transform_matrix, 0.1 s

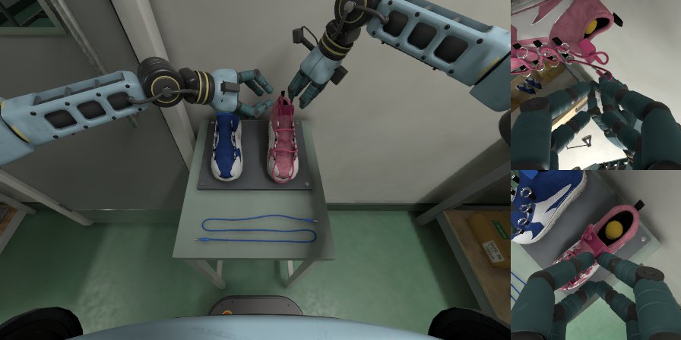R 597 -111 1023, 14 28 -95, 74 -67 -9, 1, tips 19 -9 131, 19 8 132, -19 6 131, -19 -6 131. L 561 -16 1051, 39 -81 -44, 74 0 67, 12, tips 19 14 131, 19 -14 131, -19 -14 131, -19 14 131. Base. Head 0 55. Camera 142 0 1370, 56 0 -83, 0 -100 0
right matrix: 0.656 0.741 0.143 0.597 0.690 -0.666 0.283 -0.111 0.305 -0.087 -0.948 1.023; gripper: 0.001; thumb: 0.019 -0.009 0.131; index: 0.019 0.008 0.132; middle: -0.019 0.006 0.131; ring: -0.019 -0.006 0.131
left matrix: 0.543 0.744 0.390 0.561 0.587 -0.004 -0.810 -0.016 -0.600 0.669 -0.439 1.051; gripper: 0.012; thumb: 0.019 0.014 0.131; index: 0.019 -0.014 0.131; middle: -0.019 -0.014 0.131; ring: -0.019 0.014 0.131
base: 0.000 0.000 0.000
head: 0.001 0.959

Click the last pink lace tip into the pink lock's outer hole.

right matrix: 0.618 0.764 0.184 0.604 0.726 -0.645 0.240 -0.110 0.302 -0.015 -0.953 1.021; gripper: 0.000; thumb: 0.019 -0.002 0.128; index: 0.019 -0.003 0.127; middle: -0.019 -0.006 0.126; ring: -0.019 0.006 0.126
left matrix: 0.543 0.744 0.390 0.562 0.587 -0.004 -0.810 -0.016 -0.600 0.669 -0.439 1.051; middle: -0.019 -0.015 0.132; ring: -0.019 0.015 0.131
